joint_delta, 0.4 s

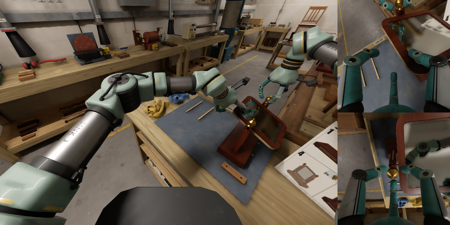R joints 111 45 -110 46 -118 120 41, 585 -488 272, -1 -1 -100, -14 99 -1, 37, tips 0 -27 147, 23 13 146, -23 13 147. L joints 96 -9 -93 73 -117 50 -64, 553 -302 260, 35 -67 -65, -81 -56 15, 74, tips 0 45 146, 39 -22 147, -39 -22 147. Torso joints 379. Base. Head 0 41. Camera 111 -4 601, 75 0 -66, 0 -100 0

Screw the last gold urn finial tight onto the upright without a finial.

R500502503504497500532489t500506500i496498500m505498500 Lt500499500i500500500m500499500 B500500500
